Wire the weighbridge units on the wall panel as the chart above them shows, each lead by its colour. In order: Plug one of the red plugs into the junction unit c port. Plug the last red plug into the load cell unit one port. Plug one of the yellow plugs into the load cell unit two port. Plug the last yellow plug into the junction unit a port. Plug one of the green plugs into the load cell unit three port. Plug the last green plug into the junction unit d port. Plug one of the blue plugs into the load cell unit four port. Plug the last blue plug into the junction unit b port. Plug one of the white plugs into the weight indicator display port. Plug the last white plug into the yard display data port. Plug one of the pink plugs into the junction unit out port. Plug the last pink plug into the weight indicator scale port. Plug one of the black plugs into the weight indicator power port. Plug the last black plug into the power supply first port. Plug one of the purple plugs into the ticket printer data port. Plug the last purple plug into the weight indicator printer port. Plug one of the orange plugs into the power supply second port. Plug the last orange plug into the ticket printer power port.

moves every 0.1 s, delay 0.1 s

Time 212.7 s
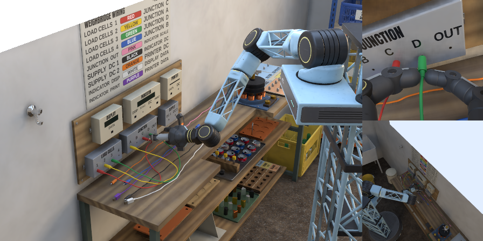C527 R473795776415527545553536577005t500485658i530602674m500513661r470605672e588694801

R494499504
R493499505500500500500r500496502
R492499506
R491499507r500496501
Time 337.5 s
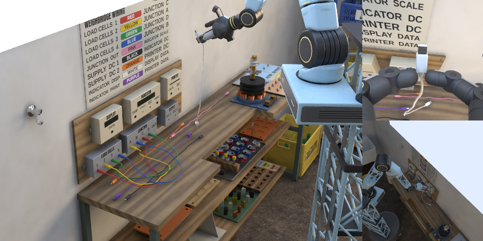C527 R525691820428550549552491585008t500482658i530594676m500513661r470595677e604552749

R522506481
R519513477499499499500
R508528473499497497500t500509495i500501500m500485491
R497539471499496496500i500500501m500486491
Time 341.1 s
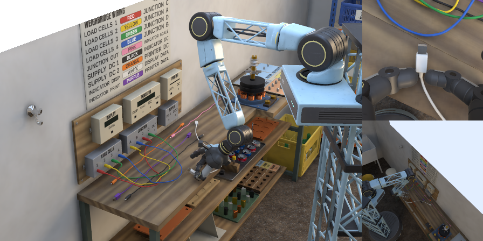C527 R518813728439576521515485598008t500481659i530593677m500513661r470599674e528663765

Rt500499500i500499500m500499500r500499500
Rm500501500
Rt500499500
Rt500498500m500502500
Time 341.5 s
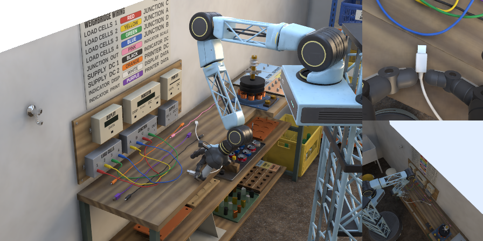C527 R518813728439577521515485598008t500481659i530592677m500513661r470602672e528663766

Ri500502499m500502500r500498502
Rt500495500i500504499m500506500r500499501
Rt500494500i500518491m500508500r500510495
Rt500497499i500518490r500514490
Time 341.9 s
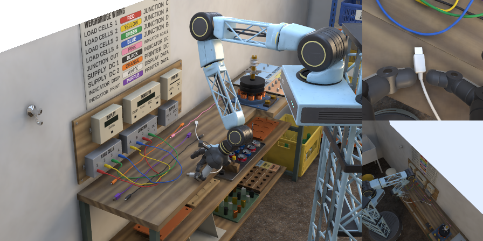C527 R518813728439577521515486598013t500479659i530593676m500515661r470605671e528663766

Ri500520488m500504499r500516488
Ri500517488r500514489
Ri500513491r500513489
R500499500i500508494r500504496
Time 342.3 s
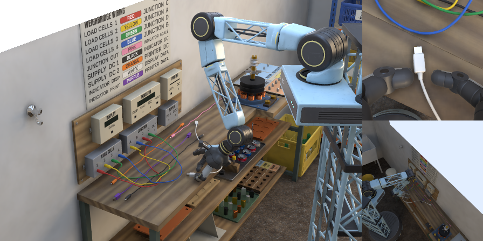C527 R518814728438577519516489598023t500476658i530616664m500522660r470622659e530664768

Ri500504497r500499501
hold
hold
R502494499501500501500t500501500m500499500
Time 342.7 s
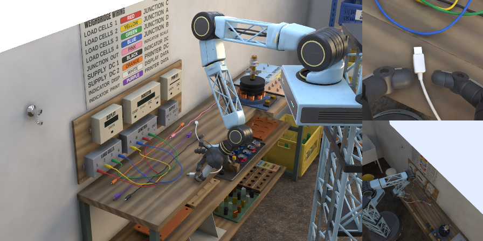C527 R518814728438577518516490598023t500476658i530624657m500522660r470625656e530663768

R503488498502499502500t500503499i500498502m500496498r500496504
R504486497502499503500t500501500i500500499m500499500r500500501
R503487497502500503500t500503499i500499501m500495498r500497503
R502492498t500500501i500502498m500501501r500501499
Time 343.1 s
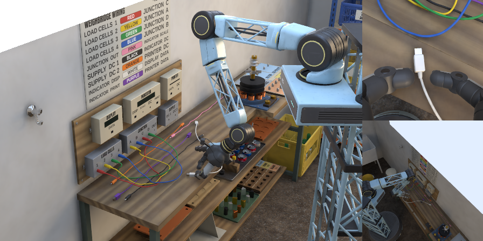C527 R519810728436575519515489598019t500477657i530623658m500520659r470623658e530662768

Ri500504496
Ri500503497r500502498
Ri500503497
Rr500503497
R500501500500498500500t500499500i500504496
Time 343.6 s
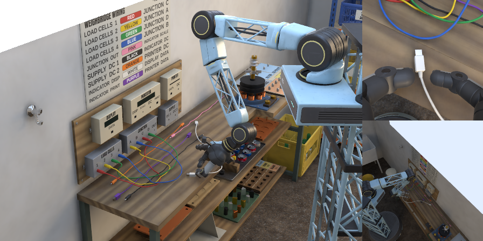C527 R520808727435574520516488598020t500478658i530622659m500520660r470622659e530662768

R499504501500495500500
R498507502500493500500t500498500m500501500
R497509502500491500500t500499500
R496509502500492500500i500503497
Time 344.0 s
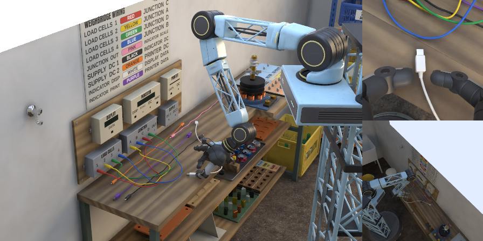C527 R519810728434574515509488599021t500477658i530622659m500521660r470622659e530662768

R498509501500494500500
R499509501500497500500
R500509500i500505496
R500508500
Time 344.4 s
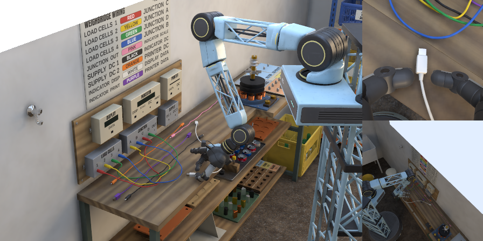C527 R518814728433573510502487599022t500476658i530621660m500521660r470622659e530664768

Ri500503497
Rr500502498
Rt500499501r500503497
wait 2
R501501500t500498501r500504496
hold
Rt500498502
R500500500r500504495
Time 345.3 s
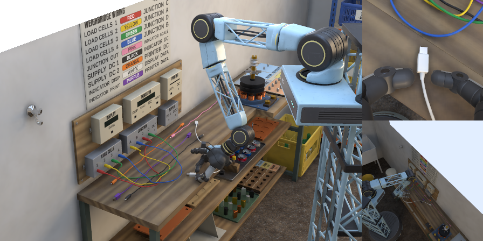C527 R518815728433574510502488599021t500477657i530625657m500521660r470623659e530665768

Rr500505495
Rt500498502
R500501500r500504496
Rt500503500m500497500r500502498
Rt500505500m500495500r500501499
hold
Rt500504500m500495500
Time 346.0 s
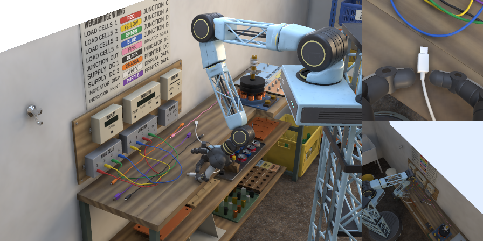C527 R518815728433574510502488599016t500479658i530625657m500518660r470623659e530665768

Rt500503500m500495500
Rt500503500m500495500
Rt500503500m500495500
Rt500501499i500499501m500497498
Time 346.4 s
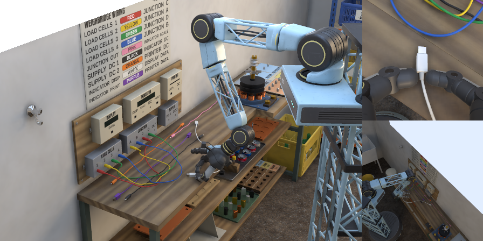C527 R518815728433574510502488599009t500482658i530625657m500514661r470622659e530665768

Rt500505496i500494505m500490493r500499501
Rt500509494i500493506m500483489r500495504
Rt500510494i500493506m500482489r500491507
Rt500512494i500492506m500481489r500491507
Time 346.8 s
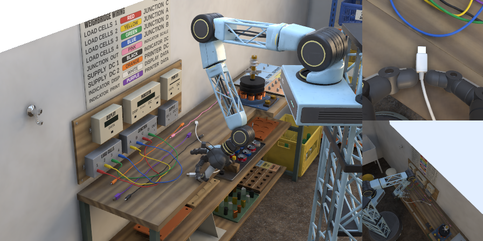C527 R518815728433574510502487599009t500482658i530620661m500514660r470621660e530665768

Ri500492506
Rt500512493i500492506r500492506
Ri500492505r500492506
Rt500514491i500492505m500479486
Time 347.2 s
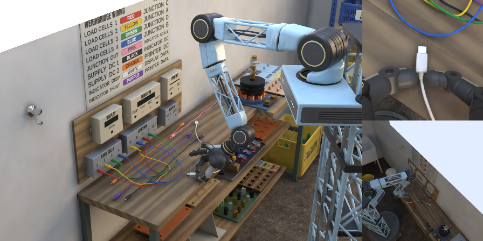C527 R518815728433574511502487599008t500482658i530611668m500513660r470618663e530665767

Rt500517489i500492505m500475483r500492506
R499500500t500518489i500492505m500474482
R499499500m500473482
R499498499t500519488i500497501r500492506
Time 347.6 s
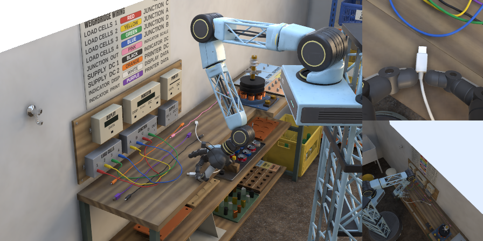C527 R518814728433574512502486599008t500482659i530601674m500513660r470616664e529665767

R500497499
R501494498i500499500r500492505
R502487498i500497501m500475483r500494504
R503478498t500520486i500496502
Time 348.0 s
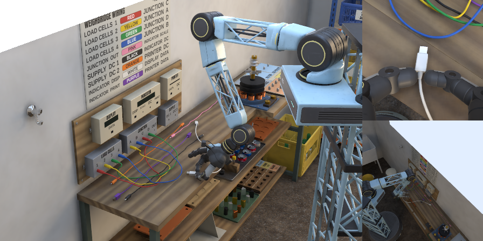C527 R519813728433574511502487599008t500481660i530599675m500512660r470609670e530663767

R500468499499502500500t500518487i500496502m500477485r500495503
R496461501499504500500t500515489i500494502m500481489r500494503
R489455504498507501500t500512492i500495502m500487493r500494503
R483454507498510501500i500497501r500496502
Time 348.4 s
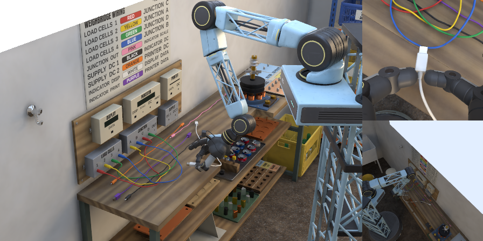C527 R518799728434574512505488599008t500481660i530593677m500512660r470603673e530652768

R474459511497512501500i500501500m500487493r500495502
R465467514497512501500i500502499
R458474518497512501500t500513492i500502499m500484491
R455476519498512501500t500514490i500502499m500481488r500497501
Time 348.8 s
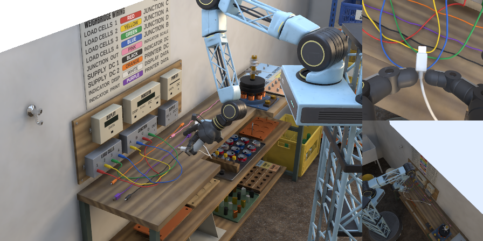C527 R507784732435574520521492597008t500482659i530593677m500513661r470597675e534632768

R455473519498512501500t500516489m500478486
R457470518498512501500t500517488m500476484
R459467518498511501500t500519487m500474482
R461467517498511501500
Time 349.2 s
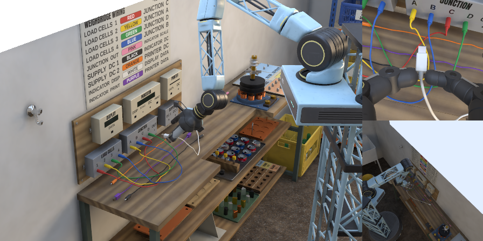C527 R489773740438574528538496593008t500482659i530594676m500513661r470595676e535617763

R463470516498510501500
R464475516498508500500
R468485517499506500500
R471493516
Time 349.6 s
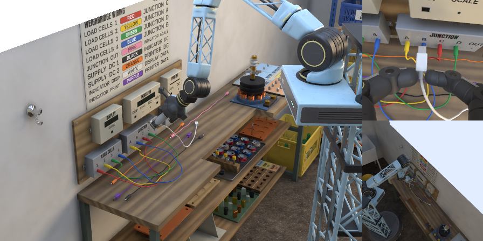C527 R474761747442574534549499587008t500482659i530594676m500513661r470595676e537603757

R476501513
R480502512t500516489i500499501m500478486r500498501
R489502508t500513491i500495502m500483490r500495502
R496501503t500510493i500496502m500488493
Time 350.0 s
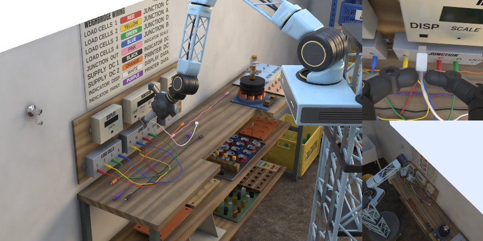C527 R465761752442574535551499586008t500482659i530594677m500513661r470594676e536602755

Ri500499500r500499501
Ri500502499r500502499
hold
R500500500500501500500
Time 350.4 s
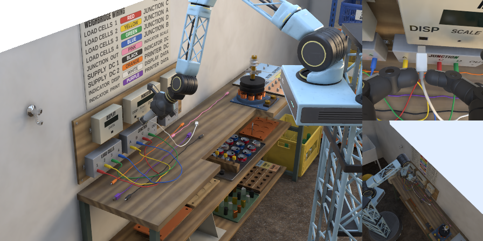C527 R464761752442574535551499586008t500482658i530592677m500513661r470592677e536603755

hold
Ri500502499m500487493r500501500
hold
R499499501500501499500
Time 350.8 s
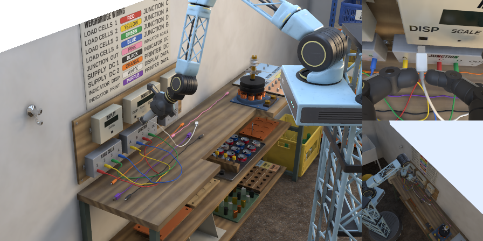C527 R464761752443574535551499586008t500482658i530593677m500514661r470594677e536603754

R496498502501504498500
R494498502502506497500
R494498500502506497500t500509495m500485491
R496498500502504498500t500510494m500483490
